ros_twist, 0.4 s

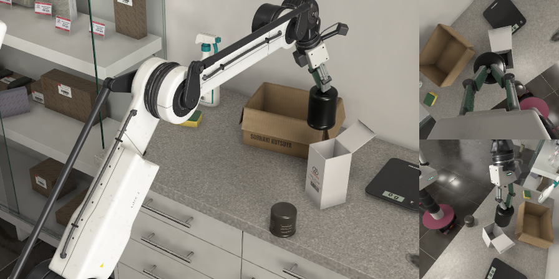R 951 -65 358, 36 -17 -92, -52 -85 -5, 10. Camera -578 -754 1247, 69 48 -54, 57 -82 0

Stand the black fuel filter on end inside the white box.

twist: {linear: {x: -0.043, y: -0.078, z: -0.059}, angular: {x: 0.05, y: -0.19, z: 0.01}}
gripper: {position: 0.000}
